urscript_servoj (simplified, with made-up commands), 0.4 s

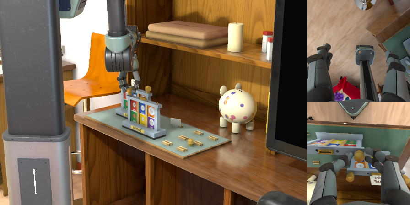R joints -3 2 105 2 -102 -50, 403 -248 174, 0 0 -100, 63 77 0, 28, tips 0 -23 145, 12 22 146, -12 22 146. L joints 37 -9 69 -8 -106 93, 599 164 285, 0 0 -100, 0 -100 0, 126, tips 0 75 145, 12 -74 147, -12 -74 147. Torso joints 945. Base. Camera -1648 -490 741, 95 7 -29, 7 -100 0
right: servoj([-0.0467, 0.0359, 1.8262, 0.0364, -1.7775, -0.8774])
right: rq_move(199)
right: set_thumb([0.000, -0.023, 0.145])
right: set_index([0.012, 0.022, 0.146])
right: set_middle([-0.012, 0.022, 0.146])
left: servoj([0.6509, -0.1593, 1.1986, -0.1322, -1.8532, 1.6311])
left: rq_move(0)
left: set_thumb([0.000, 0.075, 0.145])
left: set_index([0.012, -0.074, 0.147])
left: set_middle([-0.012, -0.074, 0.147])
set_torso([0.945])
set_base([0.000, 0.000, 0.0000])

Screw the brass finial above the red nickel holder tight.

right: servoj([-0.0423, 0.0379, 1.8221, 0.0388, -1.7792, -1.7701])
right: set_thumb([0.000, -0.022, 0.145])
right: set_index([0.012, 0.021, 0.146])
set_base([0.000, 0.000, 0.0001])
